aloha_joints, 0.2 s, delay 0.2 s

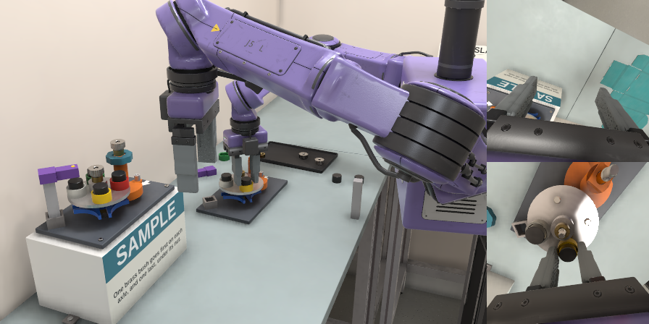R joints 96 37 82 106 -54 -103 -20, 469 -101 93, 0 -1 -100, -87 -50 1, 32. L joints 156 60 45 98 -14 -128 75, 450 351 324, 0 0 -100, 0 100 0, 94. Torso joints 693. Base. Camera 239 1045 653, 18 -90 -41, -98 -20 -1
[2.724, 1.044, 0.788, 1.715, -0.244, -2.231, 1.305, 1.00, 1.680, 0.649, 1.430, 1.845, -0.949, -1.789, -0.350, 0.34, 0.693, 0.000, 0.000, 0.000]

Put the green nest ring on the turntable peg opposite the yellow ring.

[2.725, 1.042, 0.788, 1.715, -0.243, -2.231, 1.307, 1.00, 1.776, 0.747, 1.459, 1.815, -0.805, -1.906, -0.323, 0.34, 0.692, 0.000, 0.000, 0.000]
